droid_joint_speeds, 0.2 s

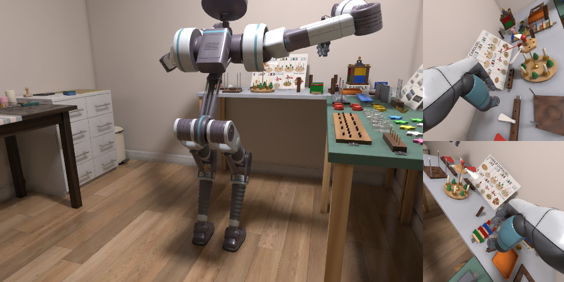R joints 84 107 -31 115 114 -64 -10, 552 -519 1058, 0 0 -100, 91 42 0, 24, tips 21 36 153, 34 80 154, 9 80 154. L joints 114 41 -51 102 80 -81 -3, 790 105 1038, 13 1 -99, -56 82 -6, 8, tips 21 -38 153, 24 -78 155, 8 -55 93. Torso joints 279. Base. Camera -1491 -496 1032, 91 32 -26, 33 -94 -2

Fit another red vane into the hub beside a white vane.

[0.00, 0.00, 0.00, 0.00, 0.00, 0.00, 0.00, 0.79, 0.000, 0.000, 0.000, 0.000, 0.000, 0.000, 0.000, 0.000, 0.000, -0.31, 0.20, 0.10, -0.15, 0.29, 0.17, -0.98, 0.93, 0.000, 0.000, 0.000, 0.000, 0.000, 0.000, 0.000, 0.000, 0.000, 0.000, 0.000, 0.000, 0.00]
